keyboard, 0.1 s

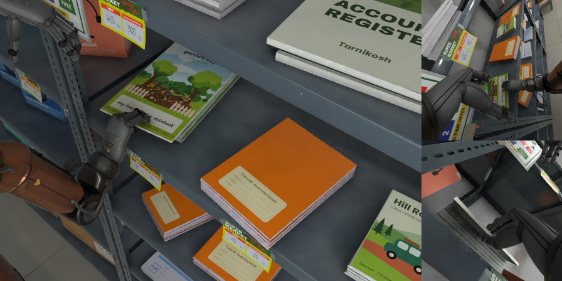R -153 666 682, 50 30 82, 16 -95 25, 2, tips 11 27 104, 18 41 105, 1 42 104, -11 41 102. L -273 449 607, 0 100 0, -100 0 -10, 81, tips 13 10 103, 18 -89 104, 3 -89 105, -11 -90 102. Camera 708, 0 73 68, 100 0 0

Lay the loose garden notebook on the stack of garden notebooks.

R> x2 thumb 0 -11 3 index 0 6 2 middle -1 4 1 ring -1 3 1
